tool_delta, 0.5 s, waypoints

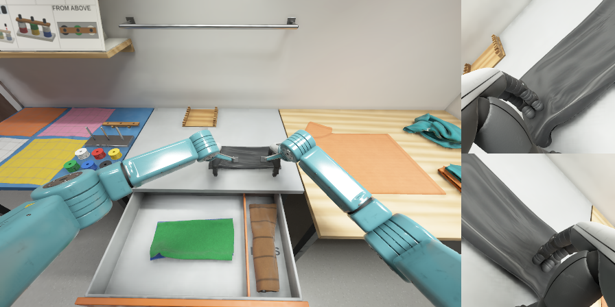R 162 517 450, -1 100 -2, 1 2 100, 59, tips 15 10 124, 21 83 125, 4 84 125. L -55 517 452, 0 100 -1, -1 -1 -100, 58, tips 15 -10 124, 21 -84 125, 4 -84 125. Base. Head 0 45. Camera 1295, 0 71 71, 100 0 0

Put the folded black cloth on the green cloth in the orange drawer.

R529420503501500500499t500500500i500500500m500499501 L464580504499500500499t500500500i499501500m500501500 B500500500 E500500
